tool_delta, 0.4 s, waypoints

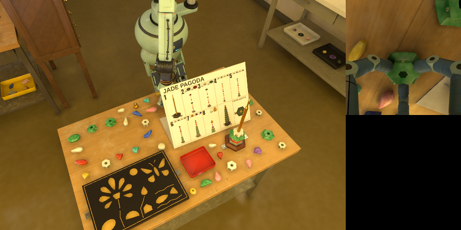R -44 1015 864, 0 100 -1, 40 -1 -91, 37, tips 0 -26 133, 23 13 132, -23 14 132. Base. Camera 1029, -1 79 61, 100 2 0

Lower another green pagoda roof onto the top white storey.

R547519356500500485485t500506497i493496496m507496496
